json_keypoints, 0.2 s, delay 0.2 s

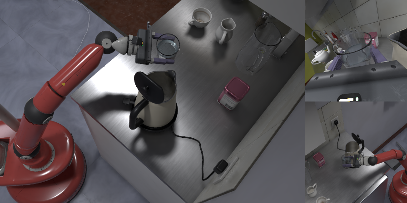R 687 188 1116, 99 -5 -15, -8 -98 -20, 76. Camera 538 -377 1935, 8 41 -91, 100 -6 6
{"arm": {"points": [568.5, 194.3, 1133.0, 691.0, 234.5, 1125.1, 683.1, 141.0, 1106.0]}}

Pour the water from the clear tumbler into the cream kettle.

{"arm": {"points": [560.4, 189.8, 1149.9, 682.5, 225.5, 1141.8, 675.5, 141.8, 1123.6]}}
